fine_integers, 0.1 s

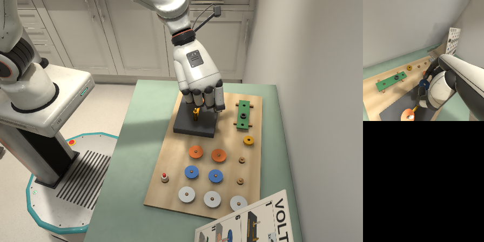R 711 72 116, 15 8 -99, 60 -80 2, 16, tips 24 40 154, 24 91 157, 9 63 93, -14 60 83, -31 58 75. Camera 829 -446 670, -25 59 -77, 94 33 -5
71116,7206,11645,-29367,-9848,-2589,1575,2402,3995,15443,2448,9074,15686,878,6327,9272,-1392,5980,8250,-3068,5837,7486

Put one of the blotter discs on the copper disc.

67787,11470,11391,-29286,-9862,-2401,91,2423,4394,15319,2560,8760,15553,876,6320,9213,-1437,5998,8269,-2990,5852,7435
